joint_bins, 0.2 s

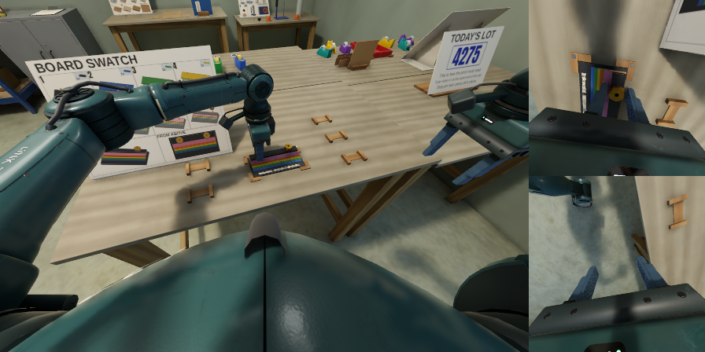R joints 136 82 -123 119 -78 99 116, 350 -372 151, 0 0 -100, 98 19 0, 70. L joints 85 13 -89 77 85 -89 166, 505 19 33, 0 0 -100, 98 21 0, 33. Torso joints 377. Base. Head 0 52. Camera 105 0 419, 62 0 -78, 0 -100 0

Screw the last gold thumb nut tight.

128 128 128 128 128 128 128 161 128 128 128 128 128 128 128 35 128 128 128 128 128 128
